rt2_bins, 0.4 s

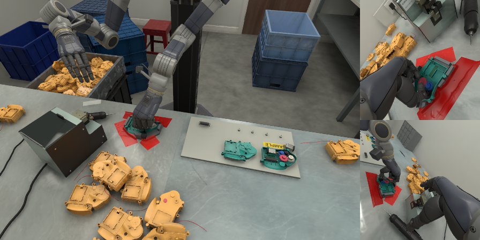R 513 -240 193, 24 24 -94, 66 67 34, 96, tips 15 -12 123, 21 106 124, 4 106 125, -13 107 122, -28 104 102. L 556 -28 26, -1 1 -100, -91 42 1, 5, tips 18 -32 106, 18 -62 108, 6 -43 73, -10 -41 64, -22 -41 57. Base. Camera 1067 217 611, -69 -15 -71, -22 98 0

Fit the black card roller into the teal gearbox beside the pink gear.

0 128 128 128 128 128 128 0 128 128 128 128 128 128 128 128 128 128 128 128 128 128 128 124 141 150 127 125 135 241 128 128 128 128 128 128 128 128 128 128 129 129 129 129 129 128 128 128
